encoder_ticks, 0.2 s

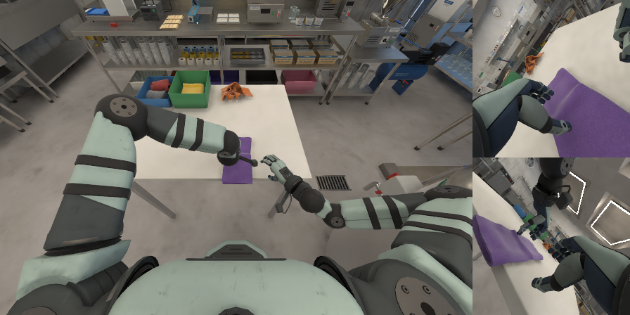R joints 80 62 43 136 -51 32 -129, 434 -122 869, 53 31 -79, 68 39 62, 55, tips 12 5 104, 18 73 105, 3 74 105, -11 74 102. L joints 108 6 59 104 59 34 2, 518 -3 853, 13 -2 -99, -99 9 -13, 59, tips 12 -4 105, 17 -75 105, 3 -75 105, -11 -75 102. Torso joints 688. Base. Head 0 56. Camera 125 -2 1409, 56 0 -83, 0 -100 0
2958,2750,2537,3600,1469,2417,579,55,12,5,104,18,73,105,3,74,105,-11,74,102,3275,2111,2722,3232,2716,2435,2072,59,12,-4,105,17,-75,105,3,-75,105,-11,-75,102,688,0,0,2048,2048,2685

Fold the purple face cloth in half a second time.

2923,2719,2548,3603,1419,2430,530,55,12,6,104,18,73,105,3,74,105,-11,74,102,3281,2178,2693,3336,2619,2552,1978,53,12,-5,105,17,-72,106,3,-74,105,-11,-74,102,688,0,0,2048,2048,2684
